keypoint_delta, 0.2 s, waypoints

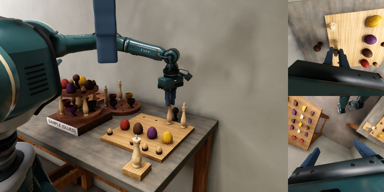R -47 36 308, 0 100 0, -13 0 99, 110. L 114 371 972, 0 100 0, -79 0 -61, 18. Base. Camera 492, 0 33 94, 100 1 0

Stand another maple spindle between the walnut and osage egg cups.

L499490500507500505493500495
